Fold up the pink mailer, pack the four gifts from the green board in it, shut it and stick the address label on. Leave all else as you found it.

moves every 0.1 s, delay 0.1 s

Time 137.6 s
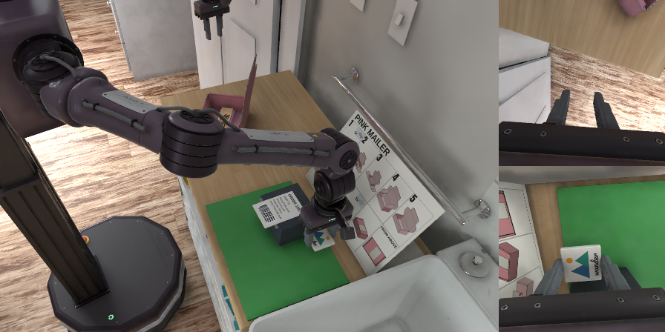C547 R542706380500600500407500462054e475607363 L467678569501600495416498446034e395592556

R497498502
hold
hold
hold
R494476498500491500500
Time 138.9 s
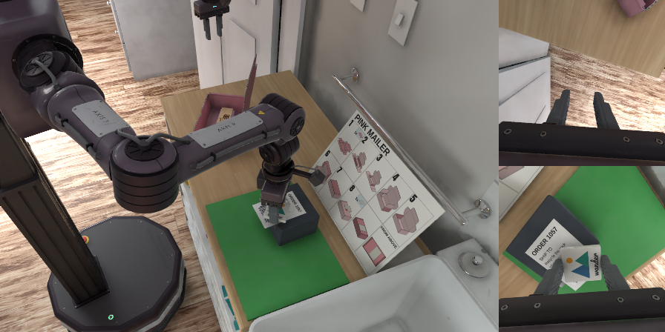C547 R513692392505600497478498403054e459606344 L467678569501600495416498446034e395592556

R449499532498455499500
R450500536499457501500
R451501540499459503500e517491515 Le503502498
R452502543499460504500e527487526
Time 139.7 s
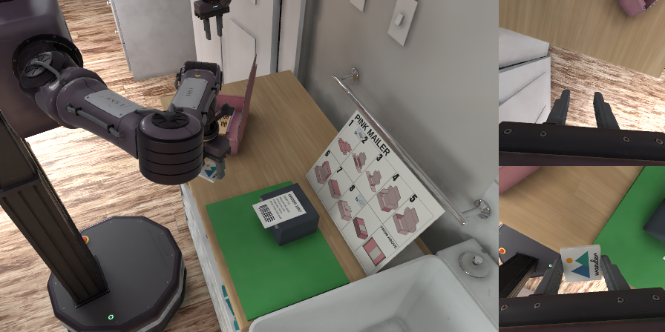C547 R471694426503600500588497453054e471600357 L467678569501600495416498446034e395592556

R485502558500481502500
R498502560500491501500
R509501560
R513500560501500500500
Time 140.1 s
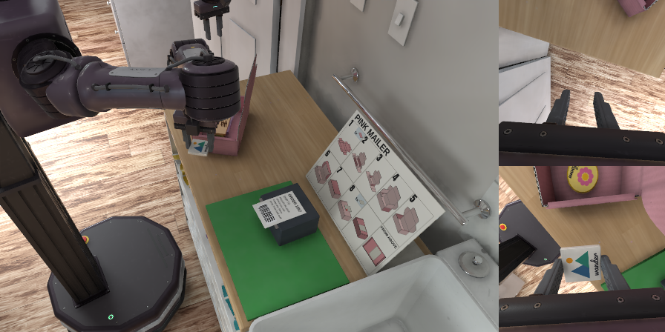C547 R464695451500600499598500483054e483596386 L467679570501600495416498445034e395592556

R513501559e500501556
R514501558e495500556
R515501558
R514502558
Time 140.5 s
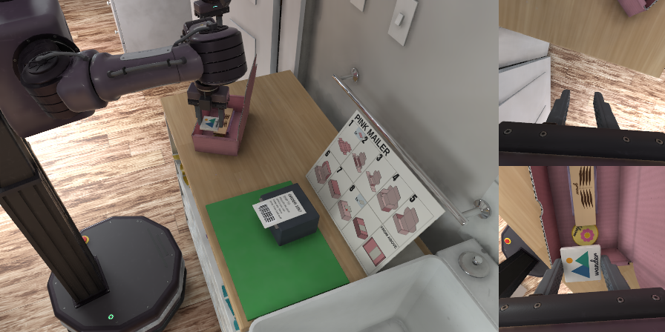C547 R471696477499600499599500483054e483596411 L467679570502600495416498445034e395592556

R512508553
R509523535
R505538515
R502537503
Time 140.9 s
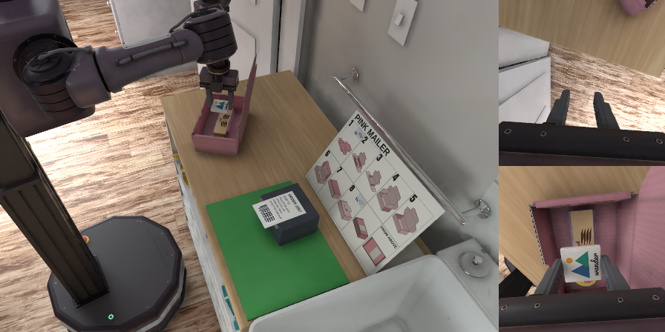C547 R476701499499600499599500483054e478601432 L467679570502600494416498445034e395592556

R501528498
R500515497
hold
hold
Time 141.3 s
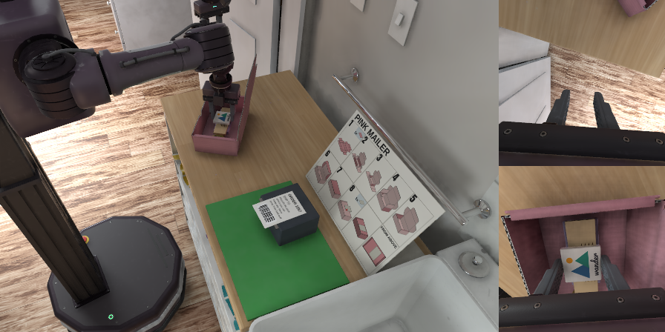C547 R477714500500600500599500483054e476609435 L467679570502600495416498446034e395592556

hold
hold
R500500497
R501500497
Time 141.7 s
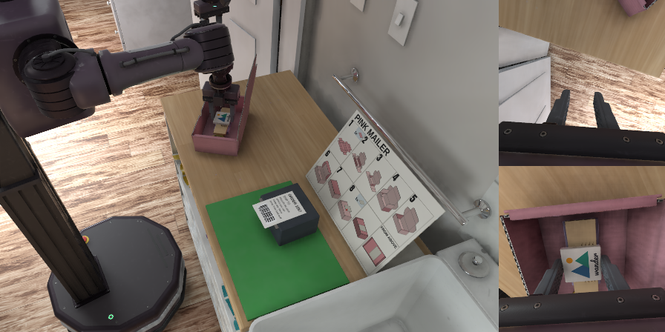C547 R477714500500600500599500483054e476609435 L467679570502600495416498445034e395592556

hold
R500500497
hold
hold
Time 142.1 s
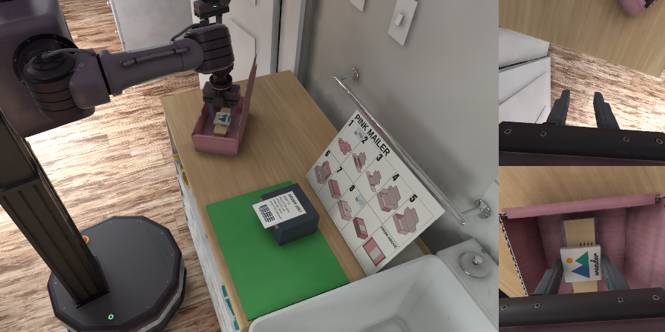C547 R477714500500600500599500483054e477609434 L467679570502600495416498445034e395592556

R499500499500500500515
R499500499500500500509
hold
hold
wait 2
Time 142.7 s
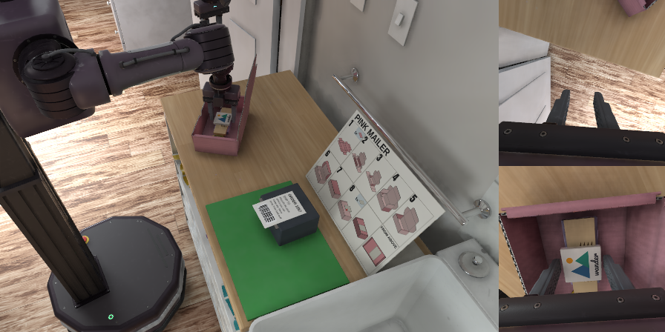C547 R477714500500600500599500483063e477609434 L467679570502600495416498446034e395592556

R500493498
R500474498
R497457498
R488455496
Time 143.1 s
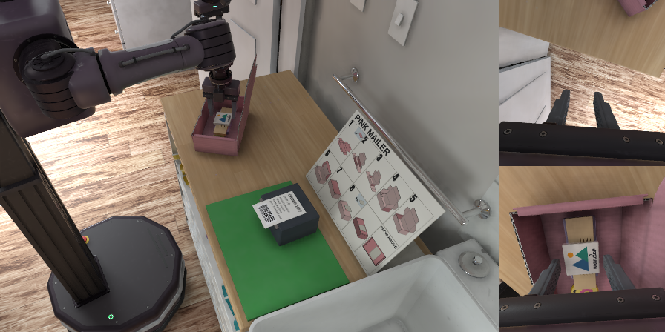C547 R477707500500600500598500483063e477606433 L467679570502600495416498446034e395592556

R478462493
R466473490e500484495
R463483489e498485499
R478492493e498491501
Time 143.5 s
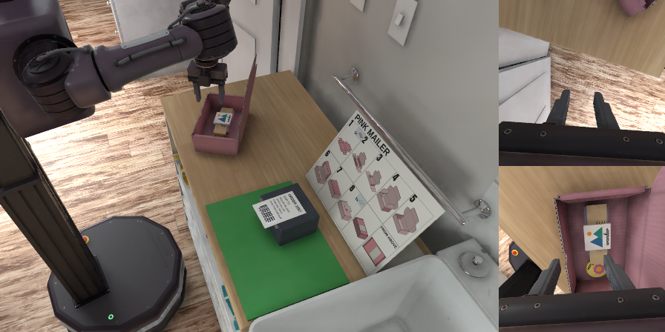C547 R465692497500600500599500483063e478597429 L467679570502600495416498445034e395592556

hold
R500500499
hold
B500501499
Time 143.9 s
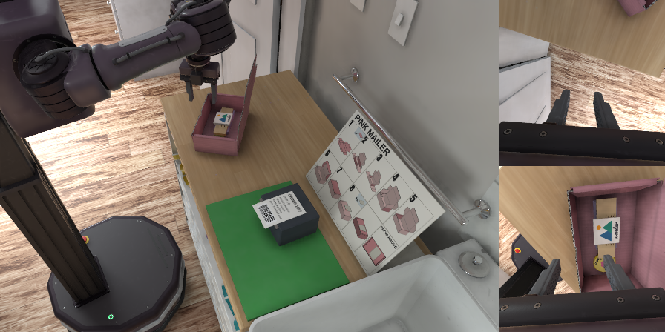C547 R462691496500600500599500483063e478594429 L467679570502600495416498446034e395592556

B500506492
B499515481
B499525468
B499534457
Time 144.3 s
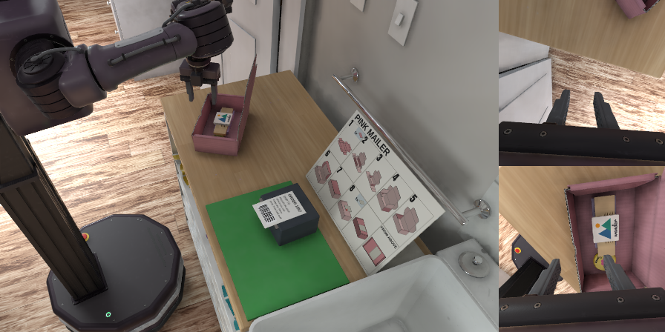C547 R462691495500600500598500479063e476594429 L470678568501600495414498449034e396592557

B499541448
B499547440
B500552433
B501556427
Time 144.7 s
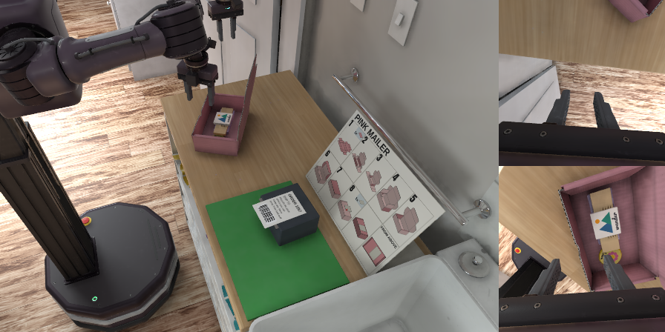C547 R461691495500600500593500463063e464594427 L480678566500600494407498464034e405592566

B501558424
B500559424
B500558425
R498499499 B500555428
